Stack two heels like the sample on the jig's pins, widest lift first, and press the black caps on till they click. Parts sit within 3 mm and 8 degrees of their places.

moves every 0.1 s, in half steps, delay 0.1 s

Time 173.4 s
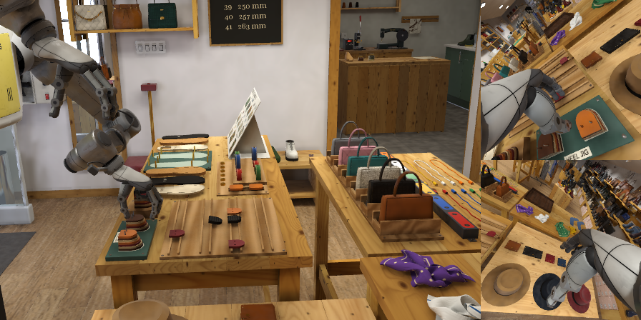C517 R422541487500600500597500477104t509490633i525612635m507613635r489613631e352521425 L427635579499600500400499494056t513485634i526414636m506413635r489456570e397588666

L592516569499502498500e512454555
L590516567e511454547
L590514567
L590514567
L590516567
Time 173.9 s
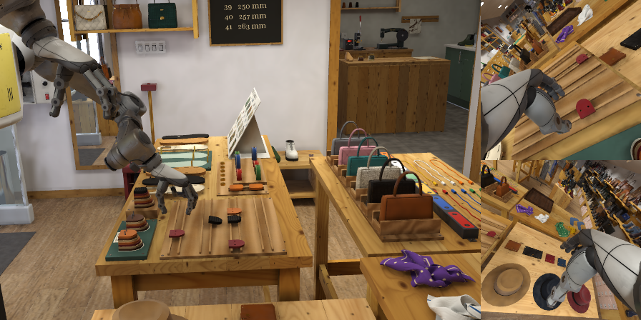C517 R422541487500600500597500477104t509490633i525612635m507613635r489613631e352521425 L451639596499600500400499495056t513485634i526414636m506413635r489457571e399576680

L590516567e513466519
L591516567
L591514567
L589516565
L587518566
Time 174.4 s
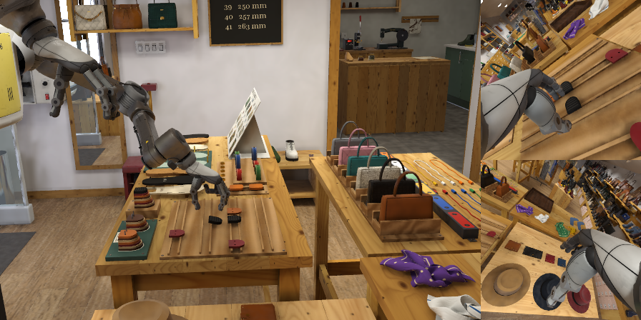C517 R422541487500600500597500477104t509490633i525612635m507613635r489613631e352521425 L475644614499600500400499495056t513485634i526414636m506413635r489457571e402568685

L573520556e519490487
L555520541499502498500
L529514524
L509504510
hold
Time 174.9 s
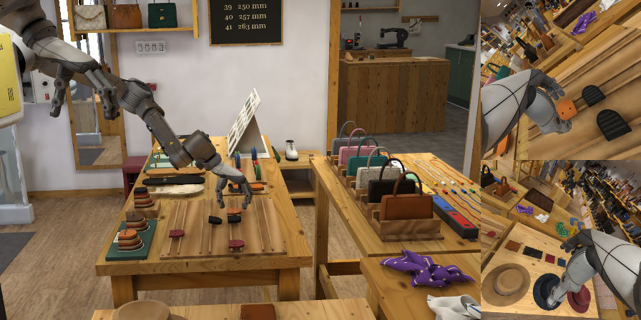C517 R422541487500600500597500477104t509490633i525612635m507613635r489613631e352521425 L492649626499600499400499496056t513485634i526414636m506413635r489457571e406566683

hold
hold
hold
hold
L499500498
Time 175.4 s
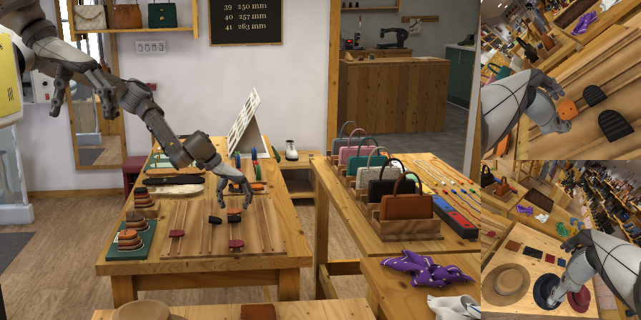C517 R422541487500600500597500477104t509490633i525612635m507613635r489613631e352521425 L492649626500600499400500496056t513485634i526414636m506413635r489457571e405566683

hold
L497498499
hold
hold
L498514501t500497500i500503500m500502500
L498526501500498500500t501495500i500505500m500505500
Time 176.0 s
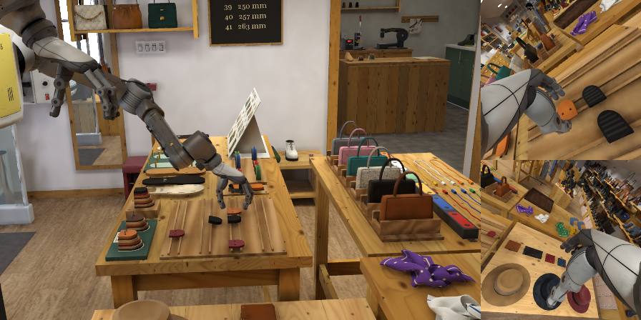C517 R422541487500600500597500477104t509490633i525612635m507613635r489613631e352521425 L492649626500600499400500496056t513485634i526414636m506413635r489457571e406566683

L496522501i500505500
Lt501496500i500506500m500505500
Lt501496500i500506499m500505500
Lt500501500i500501499m500505500
Lt500499500i500501500m501500500
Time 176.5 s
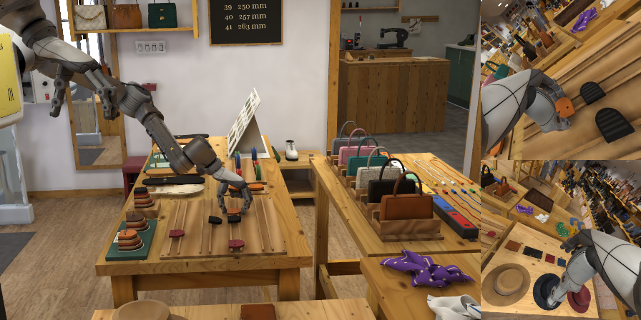C517 R422541487500600500597500477104t509490633i525612635m507613635r489613631e352521425 L492653626500600499400500495044t513481634i526421635m506420635r489457571e405569681

Lt500494500i500503500m500500499
Lt501489499i499506500m500502499r500500497
L498494501t501489498i499506499m500504499
L498478501t501489498i499507499m500506499r500500497
L497454499t501490498r500500497
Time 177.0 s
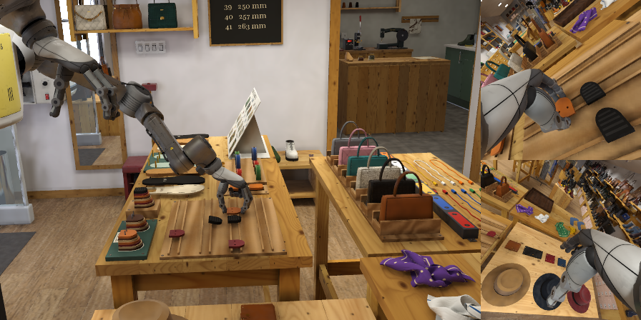C517 R422541487500600500597500477104t509490633i525612635m507613635r489613631e352521425 L492653626500600499400500495043t514480634i526421636m507420635r489457568e405569681

L492422496t501490499r500500497
L479406494t501489499r500500497e510446530
L446426484
L412462474t501489498m500504499r500499497
L390490467501502502500
